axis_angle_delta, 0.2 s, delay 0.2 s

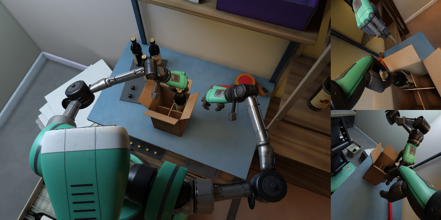R 422 -236 358, -1 1 -100, 3 100 1, 23, tips 15 28 125, 24 66 125, 6 65 125, -10 40 66, -22 39 59. L 468 -70 323, 11 4 -99, -29 96 0, 10, tips 15 -30 124, 15 -65 125, 6 -45 63, -10 -42 56, -22 -41 51. Base. Camera -61 -300 1448, 34 21 -92, 36 -93 -8

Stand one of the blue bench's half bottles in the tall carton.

right position: 0.0 0.0 0.0; gripper: 2.2; thumb: 0.0 0.0 0.0; ring: 0.0 0.0 -0.1; little: 0.0 0.0 0.0
left position: -0.2 0.5 -6.3; rotation: -0.65 -0.75 -0.12 0.1; gripper: 0.0; thumb: 0.5 -3.4 -1.5; index: 0.7 3.4 -1.5; middle: 0.0 0.0 0.0; ring: 0.0 0.0 0.0; little: 0.1 0.0 0.0
base: 0.0 0.0 0.0
